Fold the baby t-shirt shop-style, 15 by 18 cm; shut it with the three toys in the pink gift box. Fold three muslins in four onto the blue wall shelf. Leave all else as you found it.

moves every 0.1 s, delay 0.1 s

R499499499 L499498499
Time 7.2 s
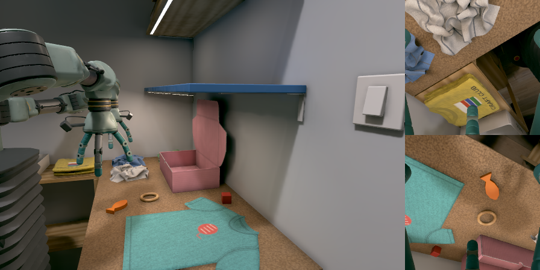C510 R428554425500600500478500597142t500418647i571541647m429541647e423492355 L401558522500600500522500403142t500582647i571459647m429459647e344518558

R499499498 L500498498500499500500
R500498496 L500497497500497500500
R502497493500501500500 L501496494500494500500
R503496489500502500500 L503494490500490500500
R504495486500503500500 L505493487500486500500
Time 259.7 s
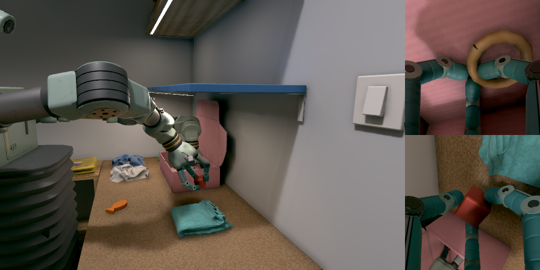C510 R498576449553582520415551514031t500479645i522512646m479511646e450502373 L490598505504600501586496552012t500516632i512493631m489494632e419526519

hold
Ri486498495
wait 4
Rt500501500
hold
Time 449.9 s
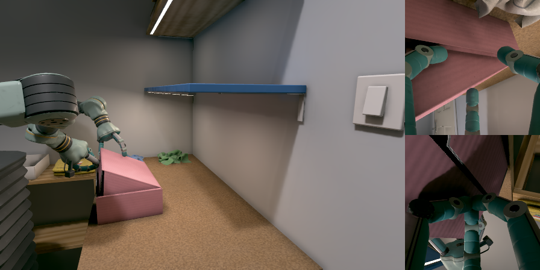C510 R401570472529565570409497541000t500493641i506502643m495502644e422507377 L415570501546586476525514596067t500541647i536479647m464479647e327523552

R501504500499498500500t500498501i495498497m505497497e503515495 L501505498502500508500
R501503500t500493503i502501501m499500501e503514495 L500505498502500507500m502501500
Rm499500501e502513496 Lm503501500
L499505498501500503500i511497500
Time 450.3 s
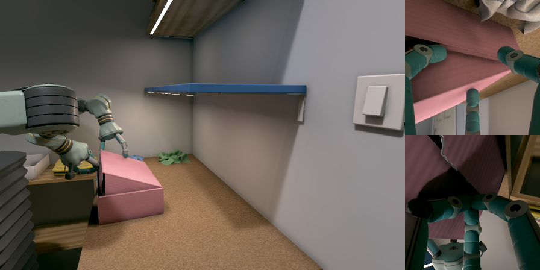C510 R401572472529566569408498540001t500489643i507502644m493502645e423512377 L415570501538590477523514596069t500541647i538479647m463479646e332522550

Rt500501500i495498497m505498497 Lm504501500
Rt500510495i484492489m516491488 Li510498500
Rt500518490i476487480m524487479 Li508498501m505501500
R500499501t500514492i480489484m521489483
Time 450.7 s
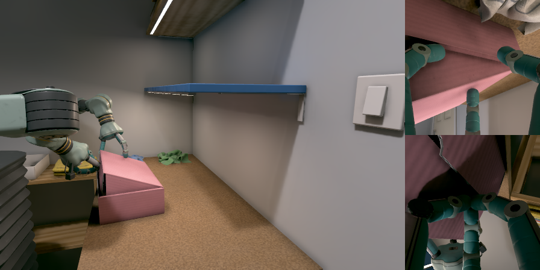C510 R401572472529566569408497540000t500491643i506501643m494501644e423514376 L415570501537590477523514596069t500541647i539478646m463479646e333522550

Rt500507497i488494492m513493491 Li507498501
Rt500500499i496498498m505497497 Li506499501
Rt500495502i502501502m498501501 Lm506501500
Ri502501501 Li505499501
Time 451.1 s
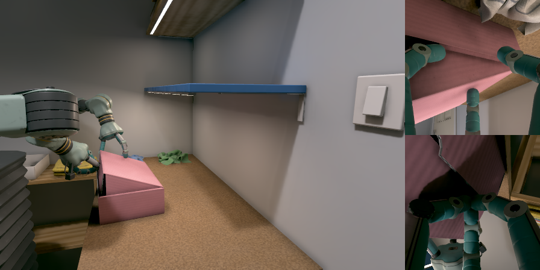C510 R401572472528566569408497540000t500491643i506502644m494501644e423514376 L415570501537590477523515596069t500541647i538479647m463479646e333522550

hold
Rt500504498i492495494m509495494 Li504499501m507501500
Rt500513493i481489485m520489485 L499504499
Rt500517490i477487481m524487480 Li503500501
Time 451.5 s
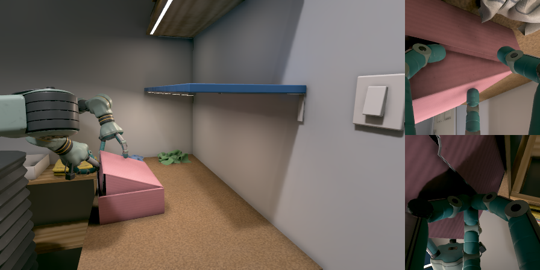C510 R401572472528566569408497540000t500491643i506501643m494501643e423514376 L415570501537590477523515596069t500541647i538479647m463479647e333522550

Rt500512493i483491487m518490486
Rt500505497i490495494m510494493 Li502500501m508501500
Rt500498501i499499500m502499499
Rt500495502i503501502m498501501 Li501500501
Ri502501501 Li501501501
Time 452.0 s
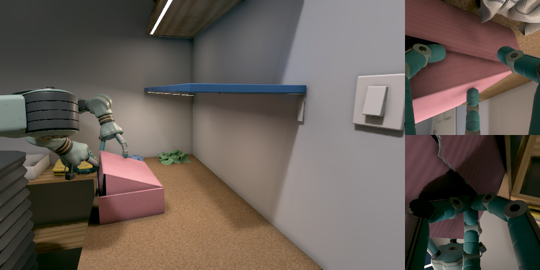C510 R401572472528566569408497540000t500491643i506501643m494501644e423514376 L415570501537590477523515596069t500541647i538478647m463479647e333522550

Rt500502498i494496495m507496495 Li500501501m509502499
Rt500511493i482490486m517490486
Rt500516489i477487480m522486480 Li500501501
Rt500511493i483491487m516490487 Lm510502499
